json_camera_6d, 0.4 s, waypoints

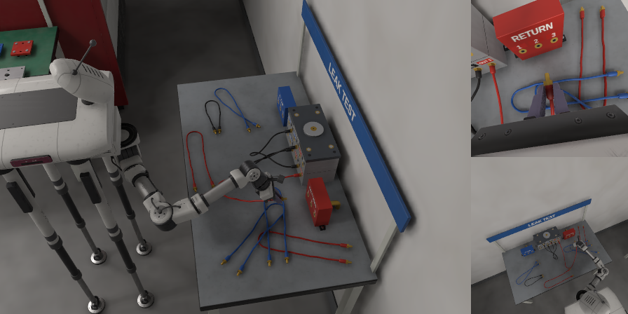R 176 170 1795, 54 52 66, 5 76 -65, 15. Base. Camera 1621, -2 -64 -76
{"arm": {"position": [0.176, 0.170, 1.795], "rotation": [0.838, -0.386, -0.385, 0.052, 0.760, -0.647], "gripper": 0.015}, "base": [0.000, 0.000, 0.000]}

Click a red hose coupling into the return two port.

{"arm": {"position": [0.253, 0.209, 1.859], "rotation": [0.829, -0.450, -0.331, 0.149, 0.749, -0.645], "gripper": 0.000}, "base": [0.000, 0.000, 0.000]}
